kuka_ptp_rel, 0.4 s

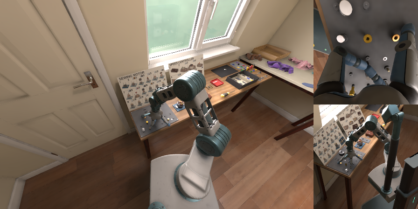R joints 34 -77 36 112 -1 31 65, 465 170 749, 1 3 -100, 94 -35 0, 0, tips 0 -8 127, 117 0 144, 0 9 128, -117 0 144. Torso joints 528. Base. Head -1 50. Camera 17 162 1496, 64 -1 -77, -1 -100 0

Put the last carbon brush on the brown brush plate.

PTP_REL {A1 -0.07, A2 0.11, A3 -2.28, A4 0.23, A5 -0.03, A6 2.06, A7 0.01}
SET_index({index_x -7.9, index_y 0.0, index_z 5.3})
SET_ring({ring_x 8.6, ring_y 0.0, ring_z 6.2})
